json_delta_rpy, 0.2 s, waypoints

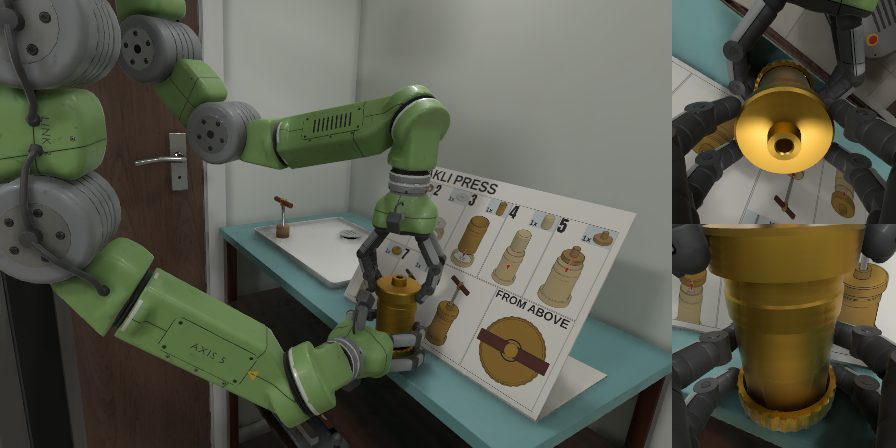R 463 -35 30, 70 69 -18, 71 -71 0, 52, tips 19 -32 147, 18 35 146, -18 42 146, -18 -40 146. L 464 -36 112, 0 0 -100, -84 55 0, 60, tips 18 39 147, 18 -38 147, -18 -38 147, -18 38 147. Base. Camera 219 -666 411, 21 93 -29, 98 -20 5

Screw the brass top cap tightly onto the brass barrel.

{"right": {"position": {"x": -0.4, "y": -0.4, "z": 0.1}, "rotation": {"roll": 0.2, "pitch": -0.1, "yaw": 0.0}, "grip": 0.29, "thumb": {"thumb_x": -0.4, "thumb_y": 32.0, "thumb_z": -11.0}, "index": {"index_x": -1.0, "index_y": -47.0, "index_z": -21.0}, "middle": {"middle_x": -1.0, "middle_y": -50.0, "middle_z": -19.0}, "ring": {"ring_x": -1.0, "ring_y": 48.0, "ring_z": -18.0}}, "left": {"position": {"x": -0.3, "y": 0.0, "z": 0.3}, "rotation": {"roll": 0.0, "pitch": 0.0, "yaw": -1.0}, "grip": 0.34, "thumb": {"thumb_x": 0.0, "thumb_y": -10.6, "thumb_z": -2.0}, "index": {"index_x": 0.0, "index_y": 12.6, "index_z": -2.5}, "middle": {"middle_x": 0.0, "middle_y": 13.1, "middle_z": -2.5}, "ring": {"ring_x": 0.0, "ring_y": -14.1, "ring_z": -2.5}}, "base": {"forward": 0.1, "left": 0.0, "turn_left": 0.0}}
